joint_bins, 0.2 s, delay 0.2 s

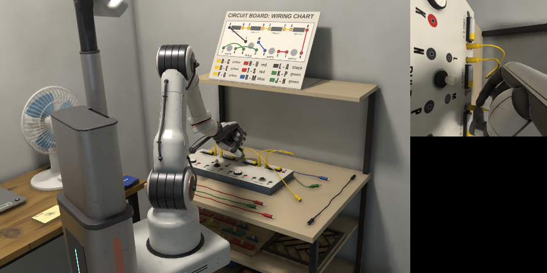R joints -41 18 120 -116 32 62, 611 303 813, 56 -43 -71, 61 79 0, 0, tips 24 53 155, 26 79 157, 9 64 89, -14 61 80, -32 59 72. Torso joints 380. Camera -537 -967 1519, 56 75 -34, 79 -61 -5

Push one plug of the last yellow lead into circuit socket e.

128 129 128 125 128 131 0 129 135 124 129 121 124 128 128 128 128 128 128 128 128 128 128
